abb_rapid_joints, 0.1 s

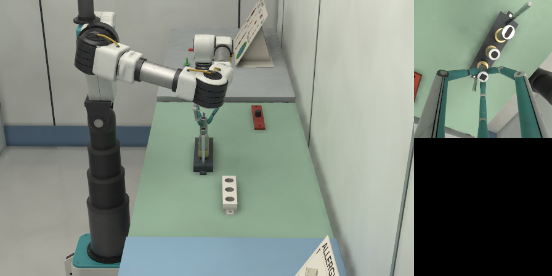R joints 79 21 -85 109 -100 95 88, 372 45 122, -1 0 -100, -100 2 1, 22, tips 0 -18 198, 15 9 199, -15 8 199. Torso joints 399. Base. Camera 380 -2106 1109, 0 90 -44, 100 0 0
MoveAbsJ [78.8,20.8,-85.0,109.1,-100.3,94.6,88.4], vmax, fine, tool0;
g_MoveTo 22.2;
Set_thumb [0.0,-17.7,198.2];
Set_index [15.3,8.9,199.0];
Set_middle [-14.8,8.5,199.0];
Set_torso [398.5];
Set_base [0.0,0.0,0.0];

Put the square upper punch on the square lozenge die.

MoveAbsJ [78.9,20.8,-84.9,109.1,-100.3,94.6,88.4], vmax, fine, tool0;
g_MoveTo 7.7;
Set_thumb [0.0,-4.5,194.1];
Set_index [-5.6,-3.2,190.1];
Set_middle [5.1,-3.1,190.9];
Set_base [0.0,-0.1,0.0];
